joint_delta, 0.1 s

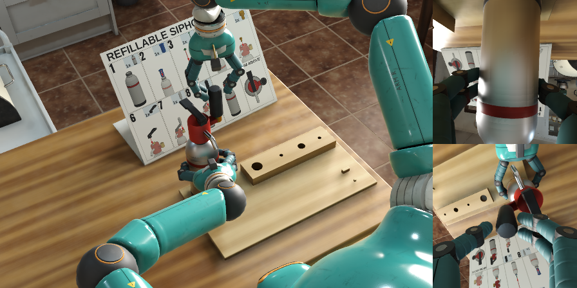R joints 140 62 -125 75 -48 85 154, 529 -276 1146, -1 0 -100, 63 78 -1, 32, tips 0 -25 145, 12 24 146, -12 25 146. L joints 101 13 -93 87 18 -56 7, 537 -232 959, 74 -50 -44, 56 83 -1, 64, tips 0 45 145, 12 -36 147, -12 -36 147. Torso joints 470. Base. Camera -118 390 1916, 50 -50 -71, -75 -66 -6

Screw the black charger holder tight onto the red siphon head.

R500501500502500499501501t500499500i500501500m500500500 L499501501501499500501485t500462490i500531491m500530492 B500500500
